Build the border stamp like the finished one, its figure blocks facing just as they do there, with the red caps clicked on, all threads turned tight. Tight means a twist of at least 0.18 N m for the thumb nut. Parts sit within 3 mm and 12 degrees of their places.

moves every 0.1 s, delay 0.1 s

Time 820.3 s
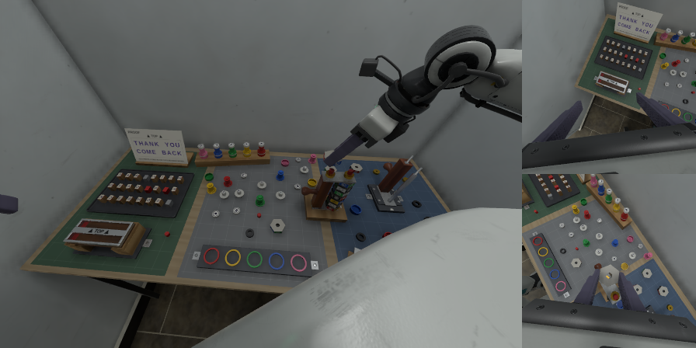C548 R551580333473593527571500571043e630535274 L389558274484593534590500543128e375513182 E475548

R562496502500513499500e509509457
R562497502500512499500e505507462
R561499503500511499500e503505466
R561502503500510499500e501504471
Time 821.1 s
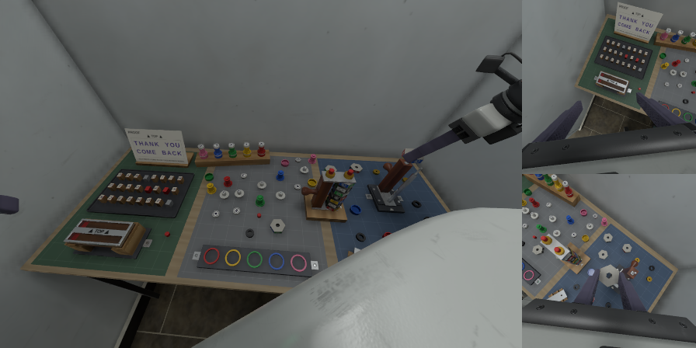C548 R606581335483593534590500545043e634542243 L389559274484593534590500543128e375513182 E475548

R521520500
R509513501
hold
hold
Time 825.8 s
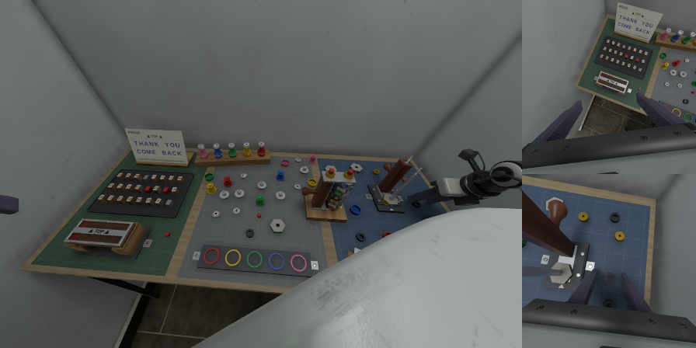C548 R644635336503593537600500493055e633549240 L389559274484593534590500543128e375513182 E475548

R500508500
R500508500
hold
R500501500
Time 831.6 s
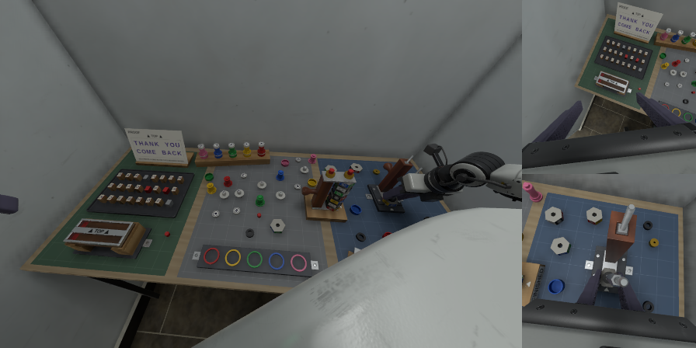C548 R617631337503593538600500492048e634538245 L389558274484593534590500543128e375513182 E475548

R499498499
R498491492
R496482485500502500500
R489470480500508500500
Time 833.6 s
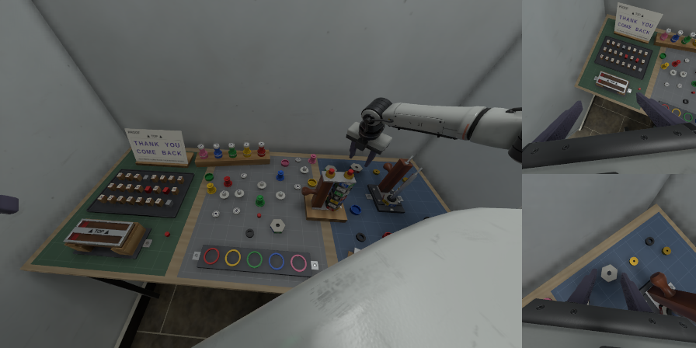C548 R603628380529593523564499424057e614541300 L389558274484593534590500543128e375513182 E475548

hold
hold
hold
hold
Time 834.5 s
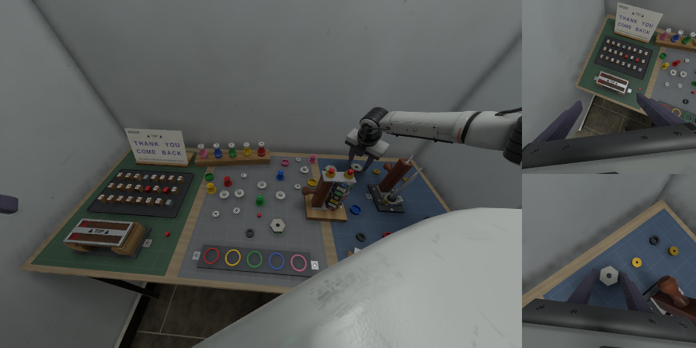C548 R604633380528593524565500424057e613541301 L389558274484593534590500543128e375513182 E475548

R500511500
R500510500
R500506500
hold
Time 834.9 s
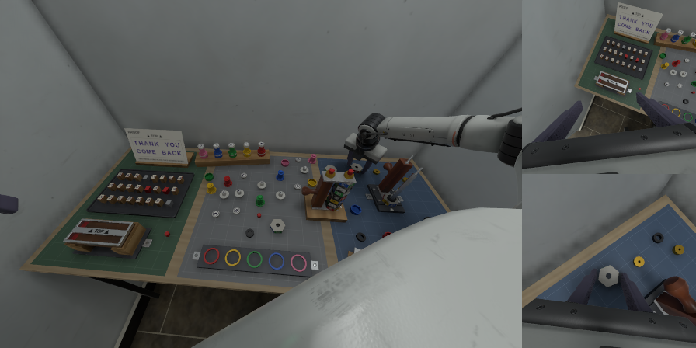C548 R605638380528593524565500424057e612542302 L389558274484593534590500543128e375513182 E475548

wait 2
R500500500500500500460
R500500500500500500460
R500500500500500500460
R500500500500500500460
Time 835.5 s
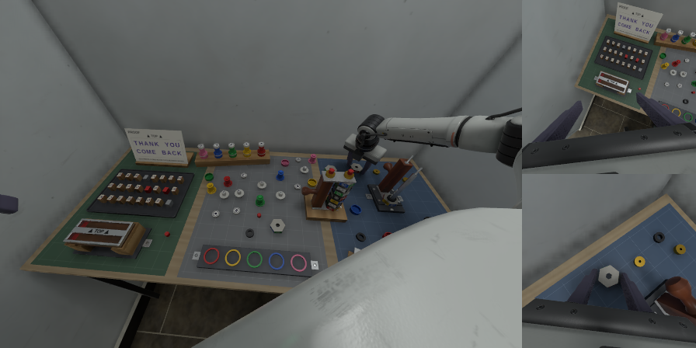C548 R605639380528593525566500424055e612542302 L389558274484593534590500543128e375513182 E475548

R500500500500500500490
R500500500500500500490
R500490500500500500490
R500473500500499500500
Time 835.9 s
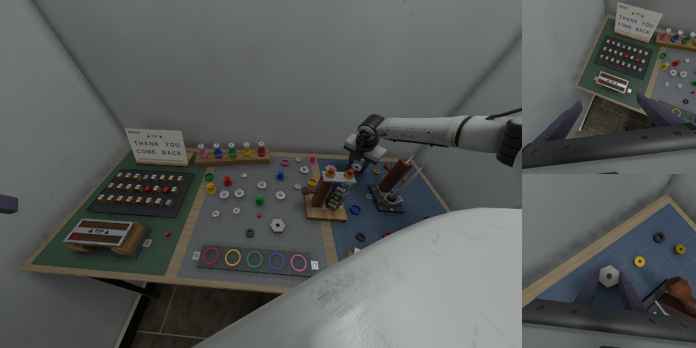C548 R605638380528593524566500424043e612542302 L389558274484593534590500543128e375513182 E475548

R496458493500498500500
R491450480500496500500
R489447470499494500500
R489448463499493500500
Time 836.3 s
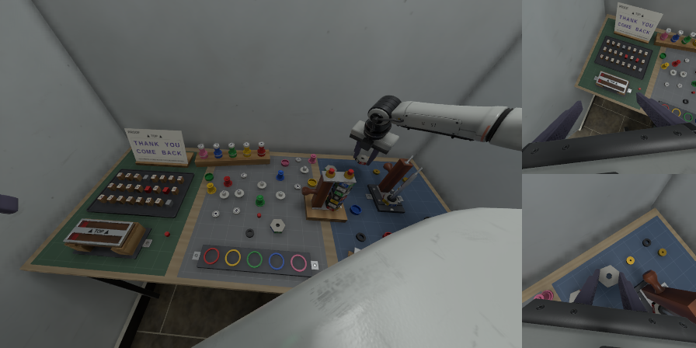C548 R602619374527593527569501428043e618538295 L389558274484593534590500543128e375513182 E475548

R492450459499493500500
R497452457499493500500
R506454456499493500500
R517456456499493500500e514508456
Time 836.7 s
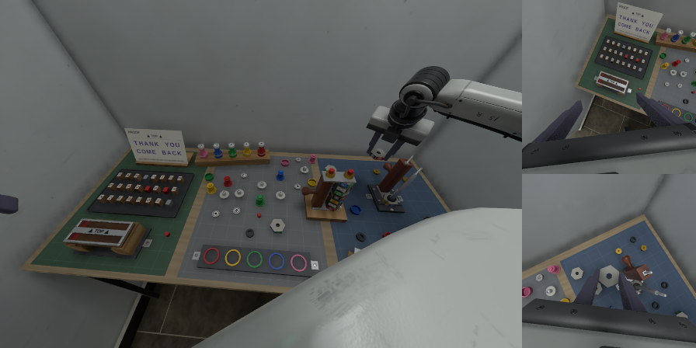C548 R600597356524592530577501436043e628537279 L389558274484593534590500543128e375513182 E475548

R528464458499494500500e512513453
R538476460499495500500
R536493469499496500500
R524512482
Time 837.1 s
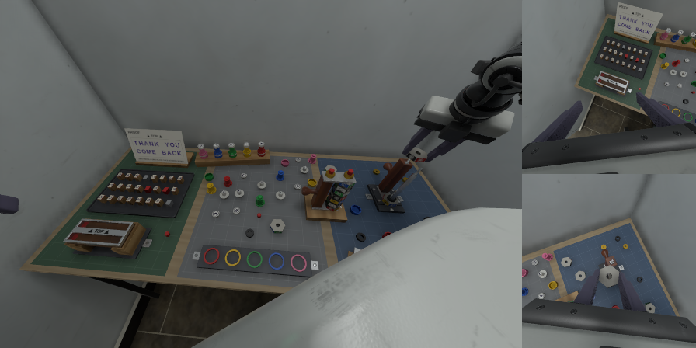C548 R613583339521592532582501443043e634541257 L389558274484593534590500543128e375513182 E475548

R511518493
R504511498
hold
hold
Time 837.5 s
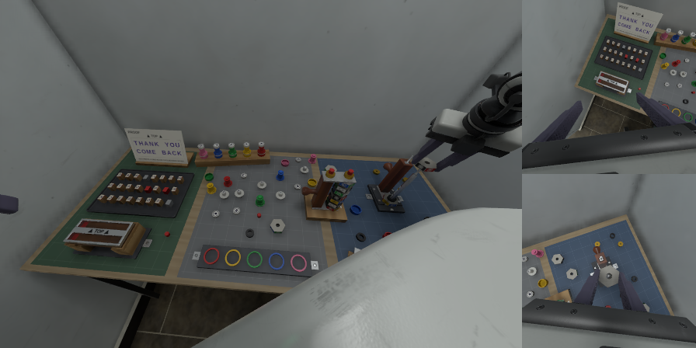C548 R618588335521593531583500444043e634542248 L389558274484593534590500543128e375513182 E475548

hold
R500507500499500500500
R500514500e499503502
R500518500
R500518500
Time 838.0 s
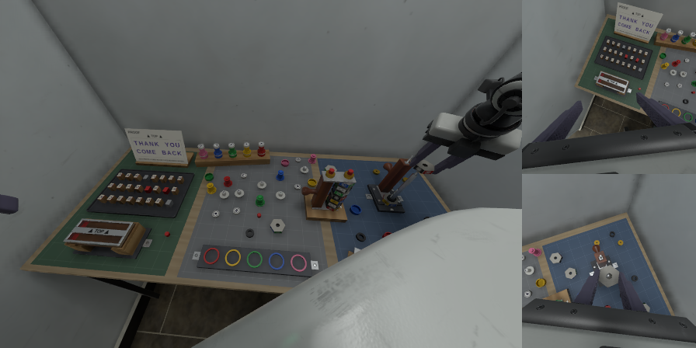C548 R618592335521593530583499444043e634543248 L389558274484593534590500543128e375513182 E475548

R500517499
R500516500
R500521500
R500531499
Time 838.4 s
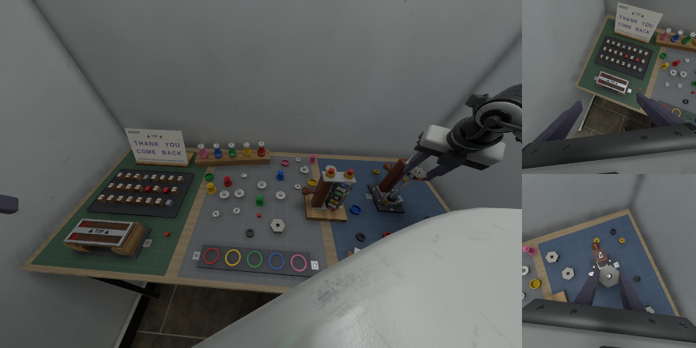C548 R618599336521593531583500444043e634543247 L389558274484593534590500543128e375513182 E475548

R500542499e500501501
R500548499e499503507
R500544499e500500508
R500535499e500498510
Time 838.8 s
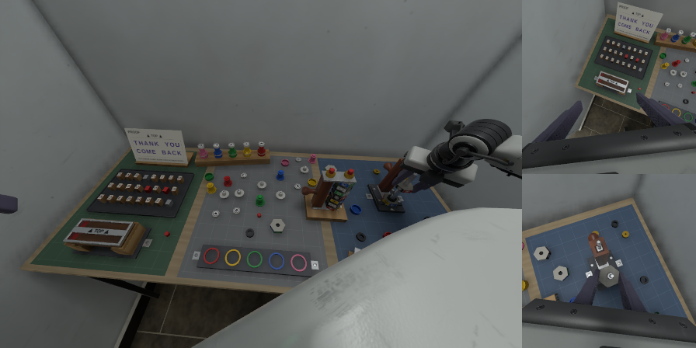C548 R618617336521593531583500444043e634543247 L389558274484593534590500543128e375513182 E475548

R500524499e500501507
R500515499
R500507499
hold
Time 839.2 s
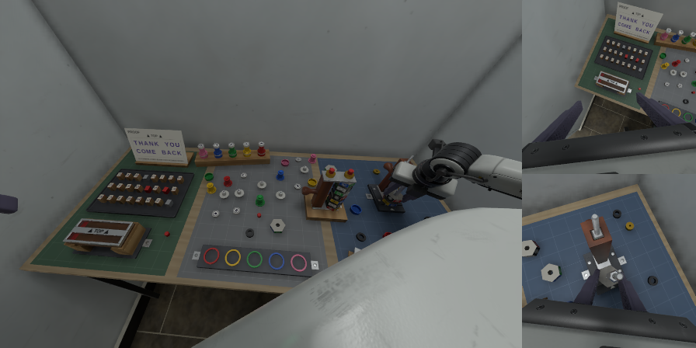C548 R618628336521593531583500444043e634543250 L389558274484593534590500543128e375513182 E475548

hold
R500500499499501500512
hold
hold
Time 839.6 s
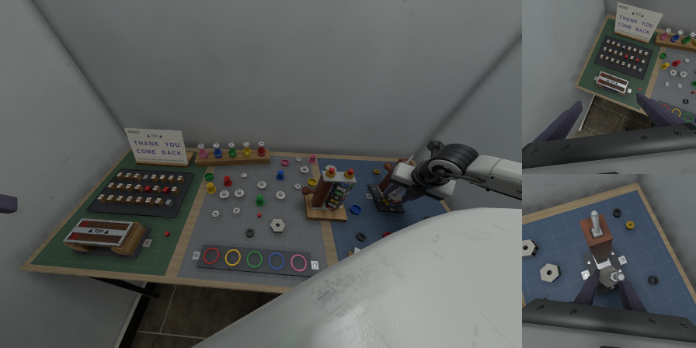C548 R618628336521593531583500444044e634543250 L389558274484593534590500543128e375513182 E475548

hold
R497493495500499500500
R490482486
R481470478500493500500
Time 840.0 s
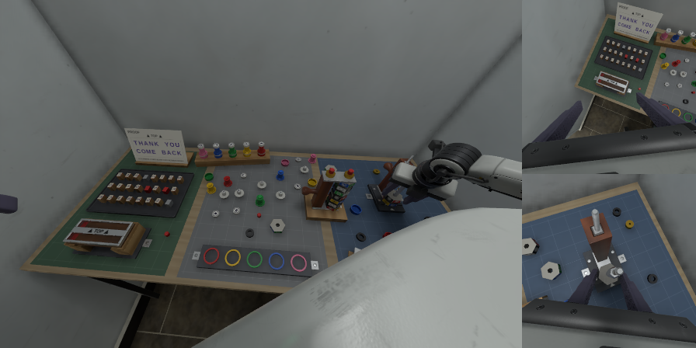C548 R616626333521593530583500444055e634542249 L389558274484593534590500543128e375513182 E475548

R473461474500483500500e498498463
R466458475500475501500e496497463
R459458480500469501500e495497474
R455460486499465500500e498498486
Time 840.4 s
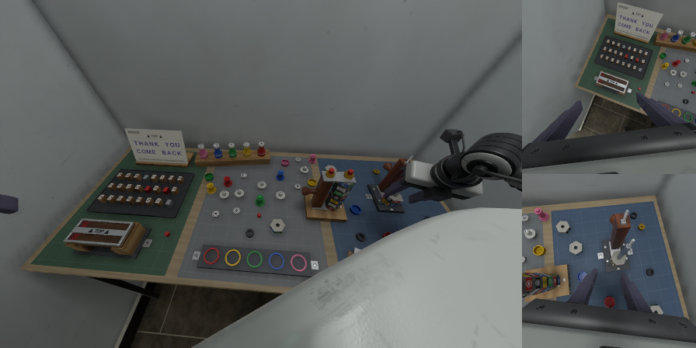C548 R604609323511593536595500470055e633541235 L389558274484593534590500543128e375513183 E475548

R453463492499463500500e500499502
R452467497500462500500e502500514
R452471500500462501500e504501522
R453474502499462501500e505502533
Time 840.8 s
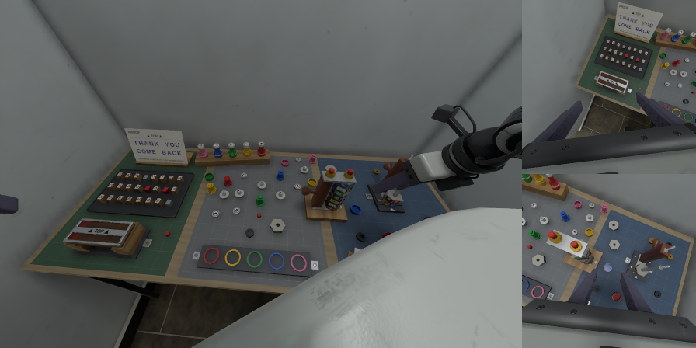C548 R583593319492593536597499525055e633541234 L389558274484593534590500543128e375513182 E475548

R454477503500462501500
R454480503500462501500
R454482503500462501500
R454485503500463501500
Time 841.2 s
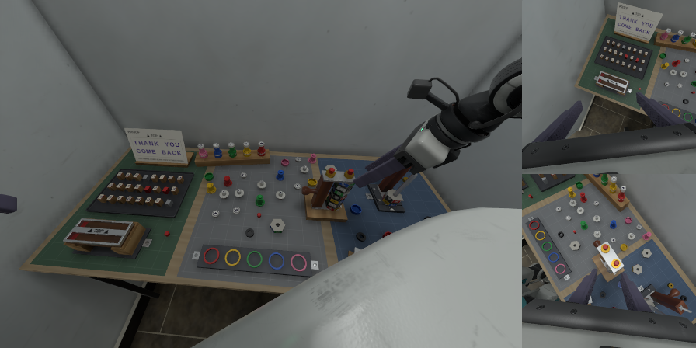C548 R563583320473593525567500575055e634540251 L389558274484593534590500543128e375513182 E475548

R454487502500463500500
R454489500500462500500
R453492499500463501500
R453496497500463501500
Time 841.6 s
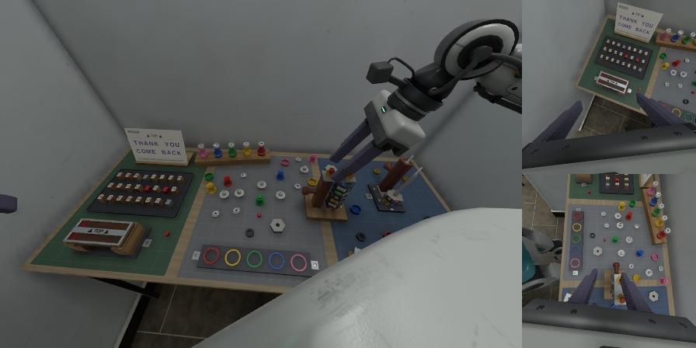C548 R542578321464593505515500599055e629536276 L389558274484593534590500543128e375513182 E475548

R452500495500463500500e467489552
R452504492500463500500
R452509490500463501500
R454518486500463501500
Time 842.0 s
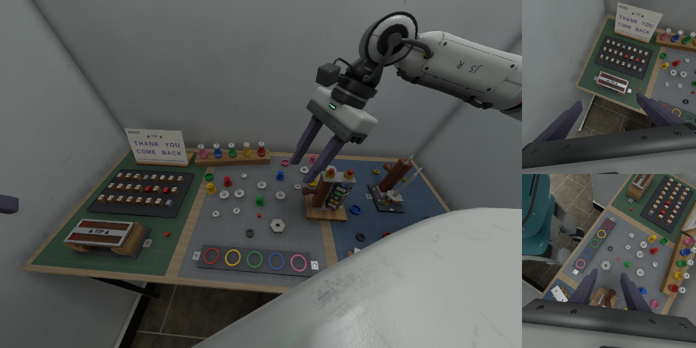C548 R521579318467593484458501591055e614532300 L389558274484593534590500543128e375513182 E475548

R456525484500463501500
R459533483500463501500
R463542483500463501500e446513527
R469551485501465501500e450518520
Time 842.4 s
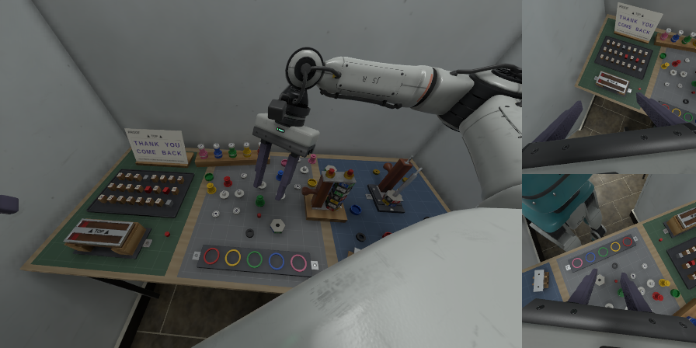C548 R502592310481593468415501553055e592534317 L389558274484593534590500543128e375513182 E475548

R476556488501469501500e453522514
R483559490500475501500
R489560494500483501500
R494555496501491501500
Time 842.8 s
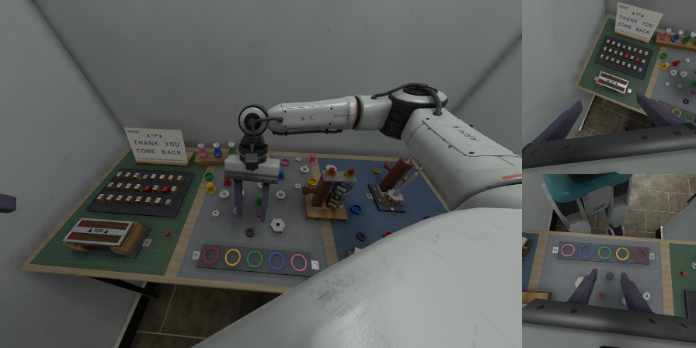C548 R492616305496592462401501512055e571543324 L389558274484593534590500543128e375513182 E475548

R497545498
R499530500
R500513500501500500500
hold
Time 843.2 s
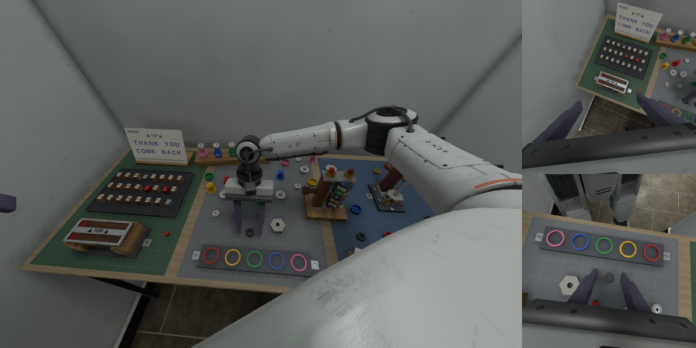C548 R491633304497593462400500507055e565553323 L389558274484593534590500543128e375513182 E475548

R500499500
hold
hold
R499505500
R499510500499500500500
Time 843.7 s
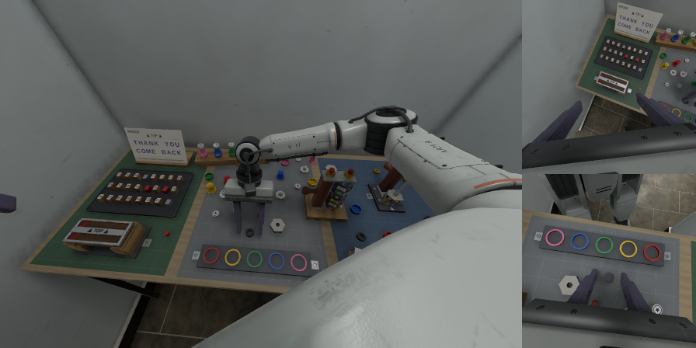C548 R491633304498593463400500507055e565553323 L389558274484593534590500543128e375513182 E475548

R499510500
R499508501
R500505500
hold
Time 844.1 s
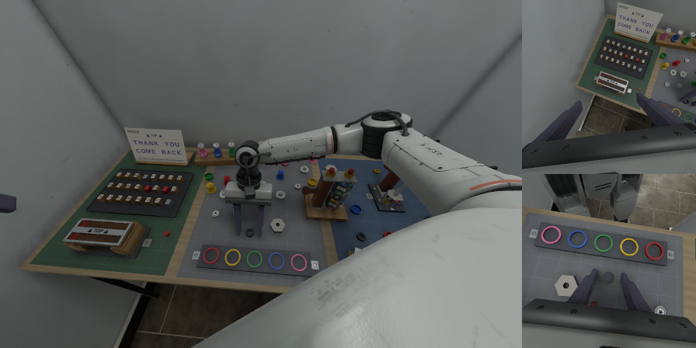C548 R490637305498592462400500507055e564555323 L389558274484593534590500543128e375513182 E475548

hold
R500500500500500500460
R500500500500500500460
R500500500500500500460
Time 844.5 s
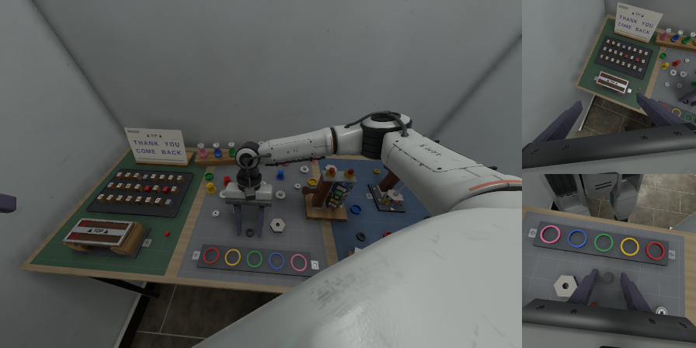C548 R490638304498592462400500507052e564555323 L389558274484593534590500543128e375513182 E475548

R500500500500500500460
hold
hold
R500497500
R501486501500501500500
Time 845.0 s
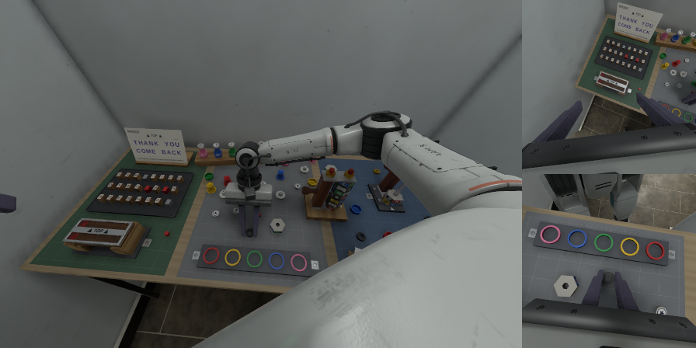C548 R490638304498592462400500507027e564555323 L389558274484593534590500543128e375513182 E475548

R502472501500503500500
R507457502500511500500
R513447503500520500500e535472498
R521444505500528500500
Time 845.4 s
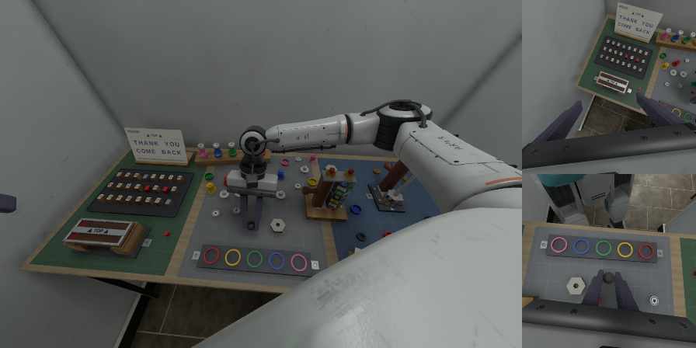C548 R493623305492593463402500519027e569550323 L389558274484593534590500543128e375513182 E475548

R528447506499533500500
R532453507499536500500
R534458508499537499500
R536463509499537499500
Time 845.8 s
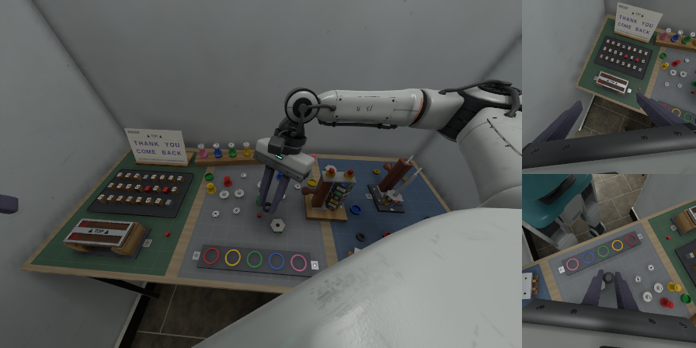C548 R505601308475593472424499565027e593539316 L389558274484593534590500543128e375513182 E475548

R537468509499537500500
R537472509499537500500
R537475509499536499500
R538477509499536499500
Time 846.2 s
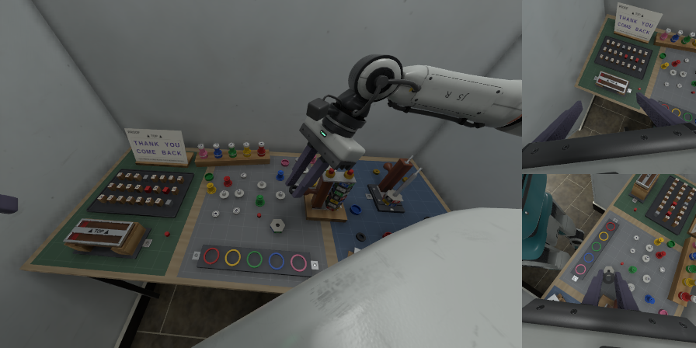C548 R522587312463592490472499596027e615535299 L389558274484593534590500543128e375513182 E475548

R538479510500537499500
R538481510500537499500
R539483510500537500500
R540484510500537500500e513506466
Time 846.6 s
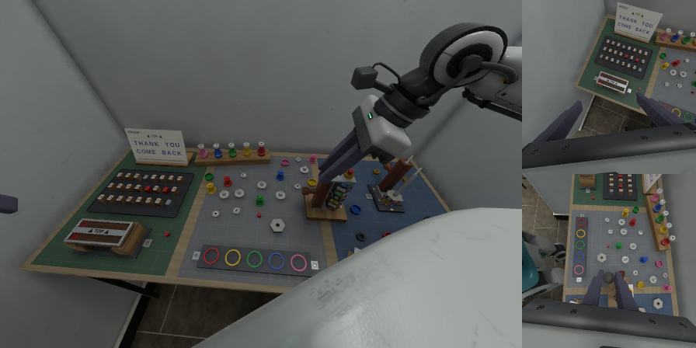C548 R539577317464593511528500596027e627535280 L389558274484593534590500543128e375513182 E475548

R540486510499537499500e508508473
R541487510499537499500e506507479
R542488511500537499500e505505482
R544491511500537499500
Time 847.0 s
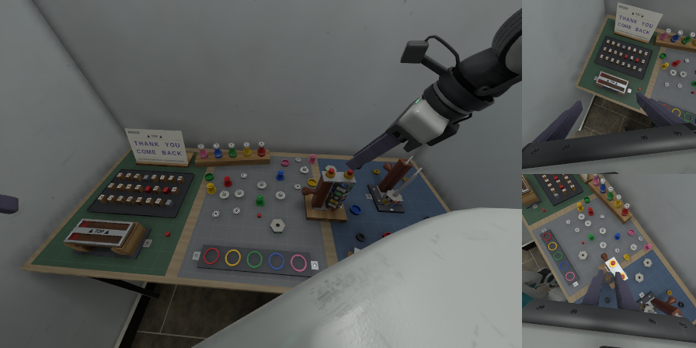C548 R557571321475593528576500565027e632538267 L389558274484593534590500543128e375513182 E475548

R545492511500537499500
R547493512500537500500
R549495513500538500500e501501492
R553499513500537499500
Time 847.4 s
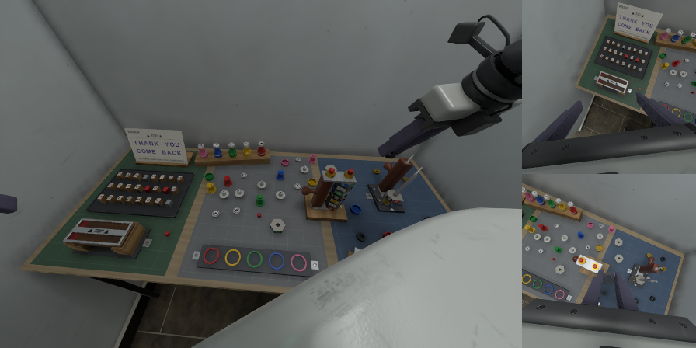C548 R578567326494593537599501514027e634538259 L389558274484593534590500543128e375513182 E475548

R556503514500537499500
R557510514500535499500
R557517514500531499500e501498489
R551528513500522499500e501501486
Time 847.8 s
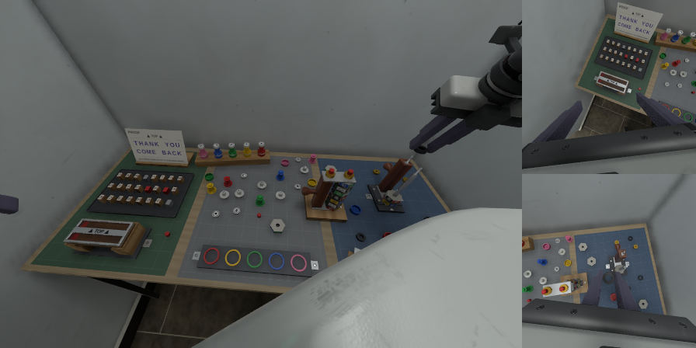C548 R602571332515593534592500460027e634538255 L389558274484593534590500543128e375513182 E475548

R542537510501513499500e500502484
R526537506501506499500
R511531503
R503518501
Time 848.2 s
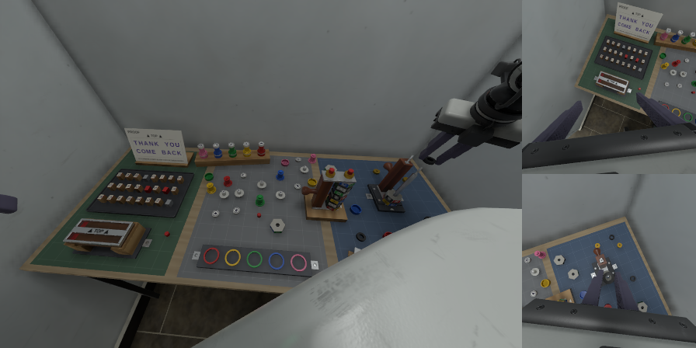C548 R618585336521593531583500444027e634538249 L389558274484593534590500543128e375513182 E475548

R500506500
R499501500
hold
R499501501
R498502501
